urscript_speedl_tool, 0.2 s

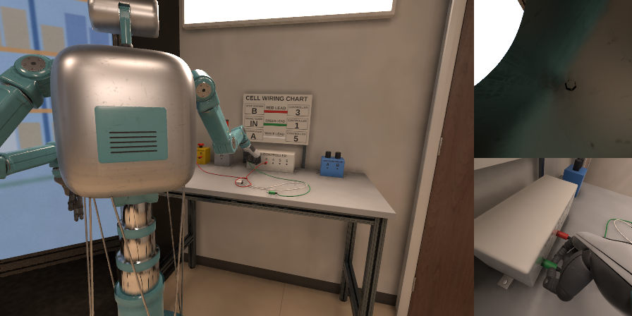R 98 338 1488, -10 87 48, 92 26 -28, 0, tips 17 36 106, 18 58 108, 6 44 63. L -556 384 843, 32 77 -55, 25 -63 -74, 96, tips 15 12 123, 21 -106 124, 4 -106 125. Base. Camera 1228, 1 20 98, 100 -3 0

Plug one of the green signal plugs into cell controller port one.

speedl(in_tool([-0.004, 0.000, 0.000, 0.00, 0.00, 0.00]), a=5) # right
rq_move(255) # right
set_thumb([-0.015, -0.065, 0.042]) # right
set_index([-0.014, 0.064, 0.043]) # right
set_middle([0.000, 0.000, 0.000]) # right
speedl(in_tool([0.000, 0.000, 0.000, 0.00, 0.00, 0.00]), a=5) # left
rq_move(0) # left
set_thumb([0.000, 0.000, 0.000]) # left
set_index([0.000, 0.000, 0.000]) # left
set_middle([0.000, 0.000, 0.000]) # left
set_base([0.000, 0.000, 0.00])
